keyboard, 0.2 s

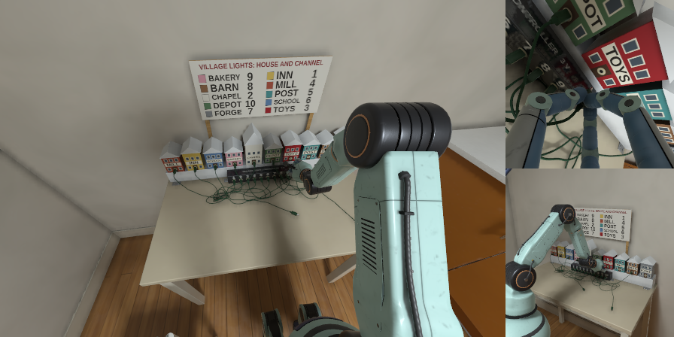R 209 590 598, -8 50 86, 84 -42 33, 1, tips 0 -12 145, 0 0 140, -11 7 146. Base. Camera 1503, 0 71 70, 100 0 0

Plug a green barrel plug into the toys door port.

> f6 w12 q1 z10
